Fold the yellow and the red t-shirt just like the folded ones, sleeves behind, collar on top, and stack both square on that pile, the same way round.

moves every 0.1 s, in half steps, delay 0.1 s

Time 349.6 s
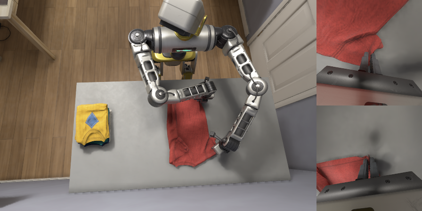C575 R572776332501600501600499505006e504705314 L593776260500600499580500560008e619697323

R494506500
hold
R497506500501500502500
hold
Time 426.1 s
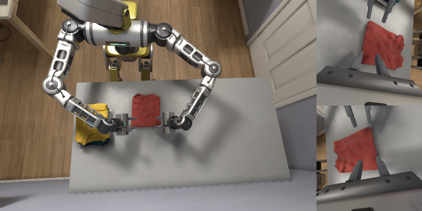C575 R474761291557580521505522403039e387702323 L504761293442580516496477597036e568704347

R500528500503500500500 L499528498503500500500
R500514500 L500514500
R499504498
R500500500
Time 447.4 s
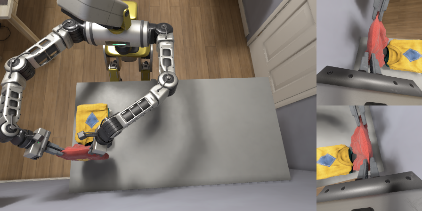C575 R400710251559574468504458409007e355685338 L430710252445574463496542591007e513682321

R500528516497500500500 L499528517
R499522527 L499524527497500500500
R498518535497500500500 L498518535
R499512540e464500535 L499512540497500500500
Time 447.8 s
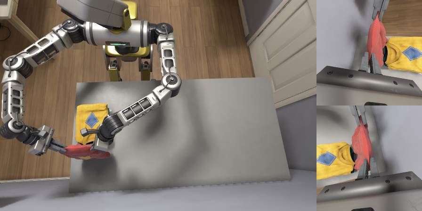C575 R400715256559574467504456410007e349688343 L430715258445574462496544590007e518683321

R499510540497500500500 L499510540
R498506538 L498506538498500501500
R497506539 L497504539e519482507
R497506539497500500500 L499506540497502500500e519484507
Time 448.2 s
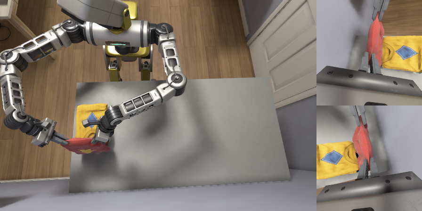C575 R400717265559573466504455411007e342688350 L429717266444573461496545589007e523681322

R499506540 L499508540
R498510538497498500500 L498510538497500500500
R500510537 L497510537497500500500
R498512538497500500500 L498512538497500500500
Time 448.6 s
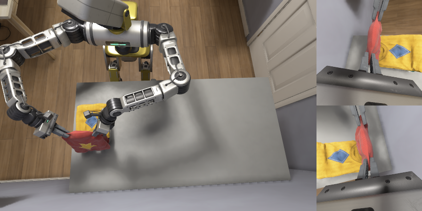C575 R399719273559572464504453412007e337690357 L429719274444572459496547588007e527679323

R498512538497500500500 L500512537497500500500
R497514537497500500500 L498514535496500498500
R498516535497500500500 L498516535494500500500
R500518534494500500500 L498518535
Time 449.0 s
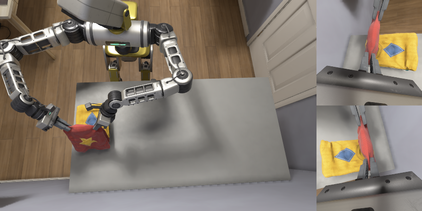C575 R399722281559571462504451413007e333692365 L429722282445571457496550587007e529678324

R499518533 L499516533497500500500
R498510520 L498512520497500500500
hold
hold
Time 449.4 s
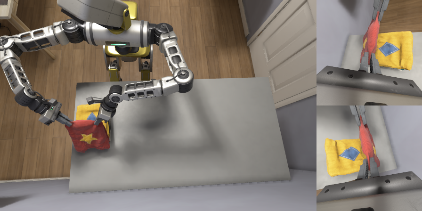C575 R399724285559571461504449414007e331693369 L429724287445570456496551586007e530678324

R500500500
hold
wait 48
R502510514497500500500 L500508513497500500500
R500518528494500500500 L500516528
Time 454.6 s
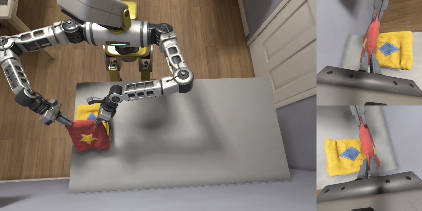C575 R399724285559571461504449414007e330693370 L429724286445570455496551586007e530678324

R498522535493500498500 L498520535494500500500
R497520534493500498500 L499520533493500501500
R499522533493500501500 L499522533493500501500e496504498
R499522533493498501500 L499522533493500498500
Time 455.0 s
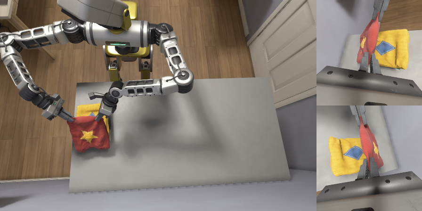C575 R399729292559568457503445417007e328696378 L428729293444568453496555583007e530680324

R499522533492498499500 L499524533493500498500
R499524530493500498500 L497526531494500500500
R500524528494500500500 L499524530493500501500
R499524530493500501500 L499524527492500499500
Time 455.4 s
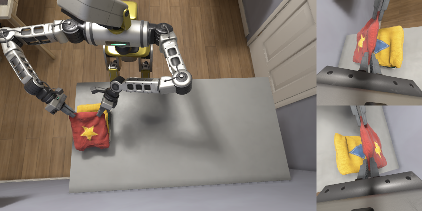C575 R398734299560565454503440420007e326697386 L428734300445566449496559581007e529683323

R498526528492500499500 L499526527492500499500
R499526527492500499500 L499528527492500499500
R499528527493500501500 L499530527492500499500
R498528525493500501500 L498528525493500501500
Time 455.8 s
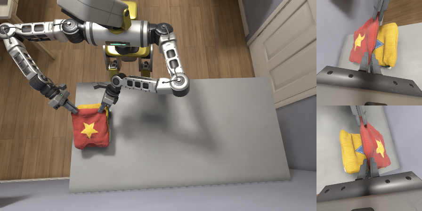C575 R398739305560563450504436424007e325698393 L428739306445563445497564577007e526688321

R498526523493500498500 L498526523494500500500
R500524518494500500500 L500524518494500500500e486514496
R500518513 L500518513
R499512508497500500500 L501512510497500500500
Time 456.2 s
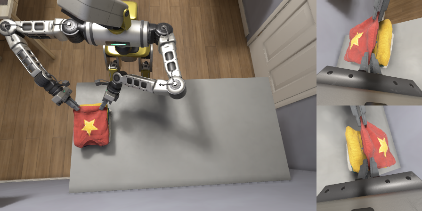C575 R398745309560560447504432427007e325698397 L428745310445560442497568574007e524692320

R500506506 L500506506
hold
hold
hold
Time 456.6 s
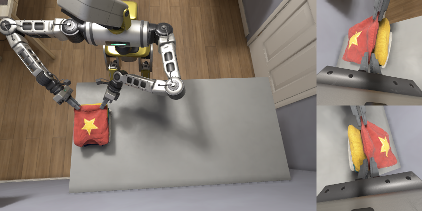C575 R398746310560560446503431427007e325698398 L428746311445560442497568573007e523693320

hold
L500500500
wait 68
R500500503 L500500503
R500500506503500500500 L499500508502500499500
R499498511 L500500513
R499498514503500500500 L499498514503500500500
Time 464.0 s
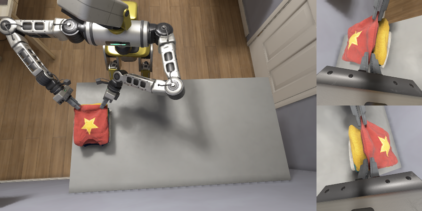C575 R398746311560560447503432426007e325698399 L428746313445561442497568574007e522693320

R499502514503500500500 L499502514
R499506514504500499500 L499506514503500500500
R500506513 L500506513503500500500
R499506508503500500500 L499504508503500500500
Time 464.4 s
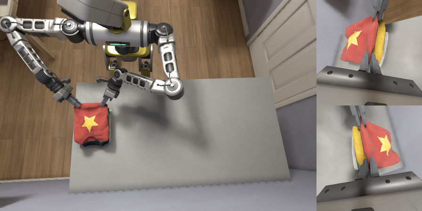C575 R398747314560561449503434425007e325698401 L427747316445562443497566575007e522694320

hold
L500502500
R500500500
hold
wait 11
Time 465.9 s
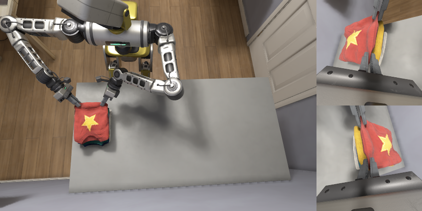C575 R398747315560562449503435424007e325698401 L427747316445562444497566575007e522694320

hold
R501498502500500500505 L500498500500500500505
R501496502500500500511 L500498500500500500511
L501496502
R500496500498500501509 L501496502500500500510
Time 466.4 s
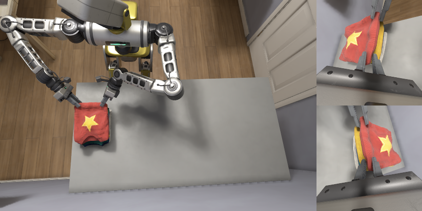C575 R398747315560562449503435424018e325698401 L427747316445562444497566575018e522694320

R500496500
R500496503500500500500 L498498501
R501498510503500500500 L498498510503500500500
R500496518506500500500 L498496520506500500500
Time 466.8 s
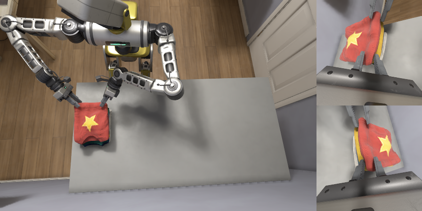C575 R398746316559562449504435424027e325698402 L427746317445562444497565576028e521693320

R499494530510500499500e504504520 L500494528511500501500
R499492533513500500503e505504525 L499492533514500501500
R498488523517500501500e502502509 L499488524517500501500
R498484510520500502500e498500488 L501484510518500500503
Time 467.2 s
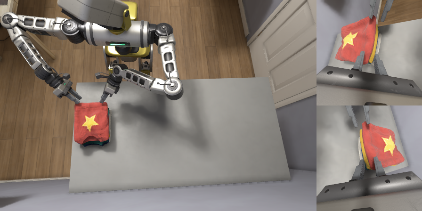C575 R397744321559567455504442419027e326698406 L427744323445567451496557582028e521692320

R497480503521500500500 L503480500520498502500
R497476503521500500505 L503476500520500502500
R496472501521500500500 L504472502521500500500
R494470500518498500500 L506468500520500499504
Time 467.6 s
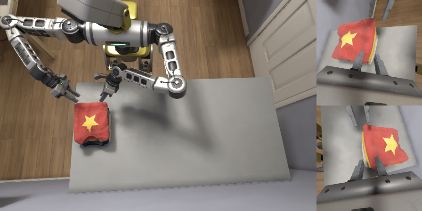C575 R397739322559573466504455411032e325698402 L428739323444573461496545589031e526688321

R493466498518498500503 L507466499518500500500e523472509
R493466498520500502510 L509466498518500503507e525476511
R492462491517500501500 L510462494517500501500
R490460482514500501507 L511458485516500500507
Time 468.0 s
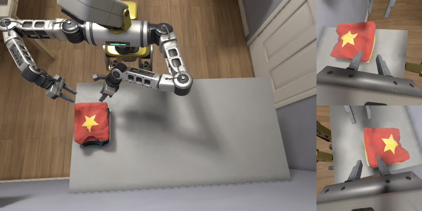C575 R395732321558578477505468405042e325697395 L430732323444578471495532595042e531683323

R487456475513500500500 L513454478513500500500
R486452470513500500507 L517452470513500500508
R486450465513500500500 L519452466514500501500
R486454462513500503508 L517454465513500503507
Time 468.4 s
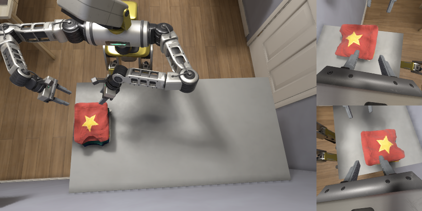C575 R392721315559580484505477403056e326695385 L433722317444580479495522597057e536680325

R488458461510500502500 L517456462510500502500
R488458461508500501507 L516460463507500499507
R488462461 L515462462506500500500
R488466458503500500506 L515464459504500499506
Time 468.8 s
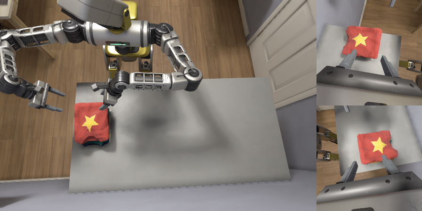C575 R389713307558581490505484401071e329692375 L436713309443581484495516599071e538680327

R489470459503500500500e514480464 L513470460503500500500
R493474464 L510474465503500500503
R495480473503502500500 L509482474
R496488480 L506488482
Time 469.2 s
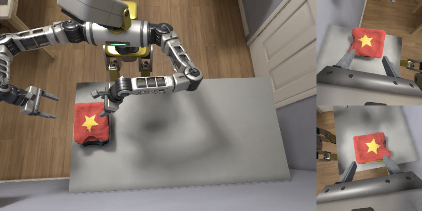C575 R388707299558581491505486401077e332688367 L439707302443581486495514599080e538679327

R497494490500500500500 L504494489
R499498496498500501503
R500500500
R500500500500500500500
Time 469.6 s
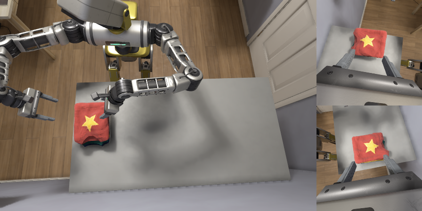C575 R387706298557581491505486401080e332687366 L440706300443581486495514599080e538679327

hold
R500502500
hold
hold
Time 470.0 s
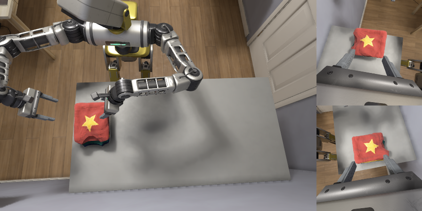C575 R387706298558581491505486401080e332688366 L439706300443581486495514599080e538679327

hold
hold
hold
hold
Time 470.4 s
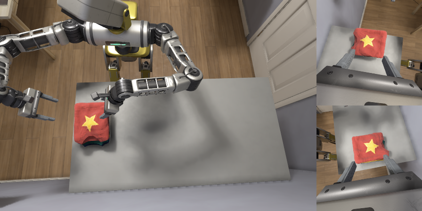C575 R387706298558581491505486401080e332688366 L439706300443581486495514599080e538679327

hold
hold
hold
hold
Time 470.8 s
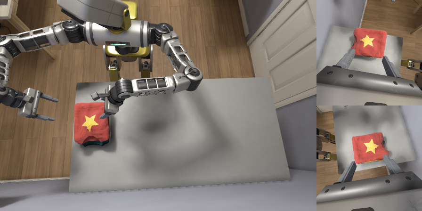C575 R387706298558581491505486401080e332688366 L439706300443581486495514599080e538679327

done
